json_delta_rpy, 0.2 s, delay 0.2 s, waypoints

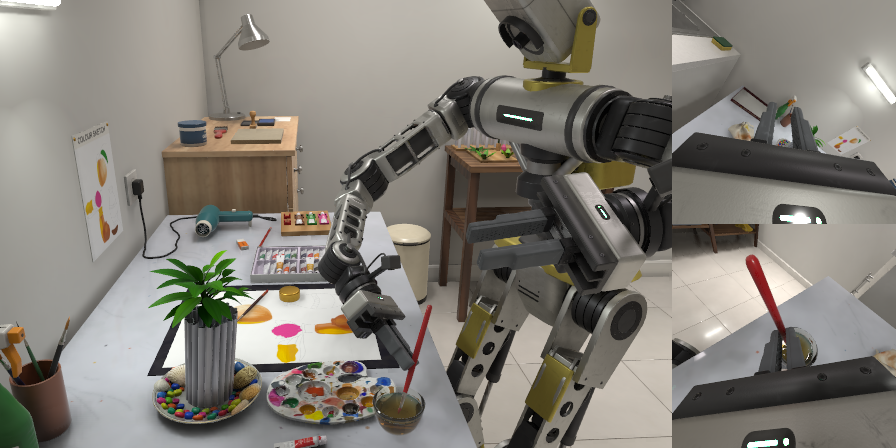R 422 155 91, -18 86 -49, 77 42 47, 8. L 497 396 386, 96 -28 -10, -20 -86 47, 22. Base. Camera 812 762 572, -38 -86 -34, -91 40 0

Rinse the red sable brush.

{"right": {"position": {"x": 17.1, "y": -2.5, "z": -0.1}, "rotation": {"roll": 0.1, "pitch": 0.2, "yaw": -0.3}, "grip": 0.00}, "left": {"position": {"x": 0.3, "y": 0.0, "z": -0.5}}, "base": {"forward": 0.0, "left": 0.0, "turn_left": 0.1}}
